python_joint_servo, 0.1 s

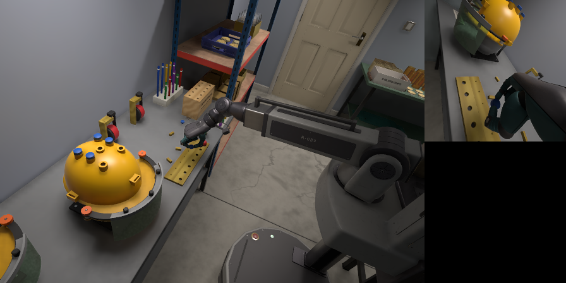R joints 12 78 57 37 -57 -68, 644 -23 98, 4 2 -100, 76 65 4, 1, tips 18 31 105, 18 62 105, 7 32 71, -8 28 65, -17 31 57. Torso joints 689. Base. Camera 395 671 782, 18 -74 -65, -91 -38 18
arm.servo_j([0.214, 1.355, 0.057, 0.643, -0.996, -1.186])
arm.gripper.move(0.001)
arm.move_thumb(0.018, 0.031, 0.105)
arm.move_index(0.018, 0.062, 0.105)
arm.move_middle(0.007, 0.032, 0.071)
arm.move_ring(-0.008, 0.028, 0.065)
arm.move_little(-0.017, 0.031, 0.057)
torso.move(0.689)
base.move(0.000, 0.000, 0.000)

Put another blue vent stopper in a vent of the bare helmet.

arm.servo_j([0.141, 1.419, 0.051, 0.601, -1.007, -1.075])
arm.gripper.move(0.000)
arm.move_thumb(0.018, 0.035, 0.102)
arm.move_index(0.019, 0.057, 0.102)
arm.move_middle(0.007, 0.033, 0.070)
arm.move_ring(-0.009, 0.029, 0.063)
arm.move_little(-0.016, 0.030, 0.057)
